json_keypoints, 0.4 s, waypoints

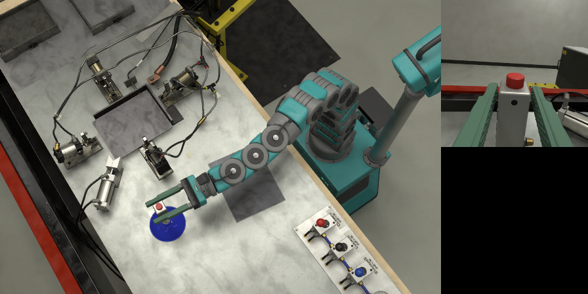R 768 38 997, 99 -12 -3, -12 -99 0, 41. Camera 802 502 2370, -19 -35 -92, -83 56 -4
{"arm": {"points": [648.7, 52.9, 1000.3, 771.5, 68.7, 996.8, 764.0, 7.7, 996.7]}}

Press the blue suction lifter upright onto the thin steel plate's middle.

{"arm": {"points": [648.7, 52.8, 1000.1, 769.1, 48.8, 996.7, 766.5, 27.5, 996.7]}}
